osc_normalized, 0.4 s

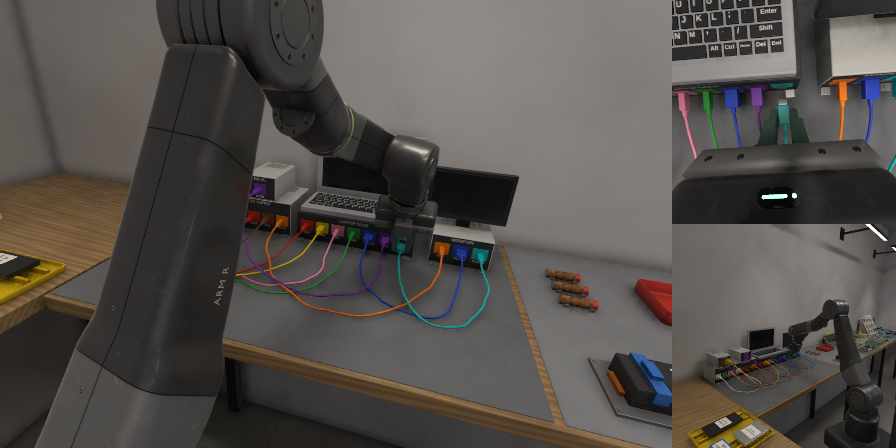R 691 -3 51, 42 13 -90, 30 -95 0, 16. Base. Camera 27 -227 392, 79 46 -40, 53 -85 6

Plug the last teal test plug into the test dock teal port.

[0.070, 0.024, -0.014, 0.005, 0.005, -0.028, 1.00, 0.000, 0.000, 0.000]
